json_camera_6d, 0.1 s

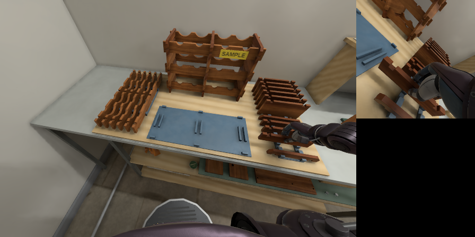R 438 81 518, 1 62 78, 17 -77 61, 6, tips 13 30 104, 19 49 105, 5 49 106, -8 34 48, -18 35 44. Base. Head -3 51. Camera 1340, 0 -63 -78
{"arm": {"position": [0.438, 0.081, 0.518], "rotation": [-0.986, -0.126, 0.107, 0.165, -0.774, 0.612], "gripper": 0.006, "thumb": [0.013, 0.030, 0.104], "index": [0.019, 0.049, 0.105], "middle": [0.005, 0.049, 0.106], "ring": [-0.008, 0.034, 0.048], "little": [-0.018, 0.035, 0.044]}, "base": [0.000, 0.000, 0.000], "head": [-0.060, 0.892]}

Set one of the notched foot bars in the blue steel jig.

{"arm": {"position": [0.384, 0.062, 0.516], "rotation": [-0.998, -0.046, 0.041, 0.061, -0.783, 0.619], "gripper": 0.000, "thumb": [0.016, 0.054, 0.094], "index": [0.017, 0.037, 0.100], "middle": [0.004, 0.036, 0.100], "ring": [-0.008, 0.035, 0.047], "little": [-0.018, 0.035, 0.043]}, "base": [0.000, 0.000, 0.000], "head": [-0.060, 0.892]}
